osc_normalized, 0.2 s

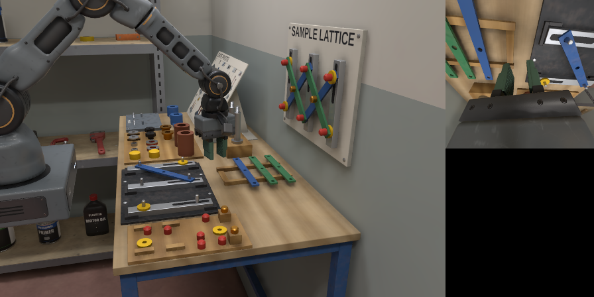R 548 12 74, 0 0 -100, -97 -22 0, 27. Base. Camera 298 -921 440, 26 90 -34, 96 -28 0

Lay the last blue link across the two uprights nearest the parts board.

[0.212, -0.029, -0.011, 0.001, 0.008, -0.206, 0.43, 0.000, 0.000, 0.000]
